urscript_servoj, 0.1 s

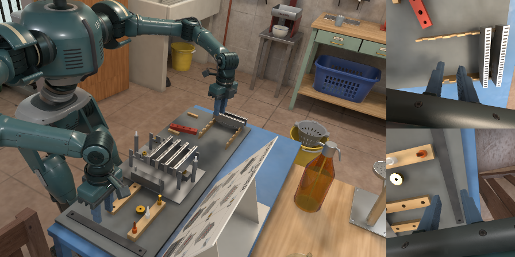R joints 91 59 -103 93 -90 79 -148, 481 -340 95, 0 0 -100, 3 -100 0, 34. L joints 86 47 -90 85 -92 87 18, 524 273 123, 0 0 -100, 34 94 0, 22. Torso joints 389. Base. Camera 901 -760 759, -35 75 -56, 87 48 10
servoj([1.5948, 1.0340, -1.7937, 1.6224, -1.5696, 1.3706, -2.5840]) # right
rq_move(177) # right
servoj([1.5022, 0.8182, -1.5714, 1.4754, -1.6072, 1.5172, 0.3084]) # left
rq_move(203) # left
set_torso([0.389])
set_base([0.000, 0.000, 0.0000])

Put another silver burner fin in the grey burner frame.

servoj([1.5095, 0.8650, -1.5999, 1.3968, -1.5990, 1.4860, 0.3498]) # left
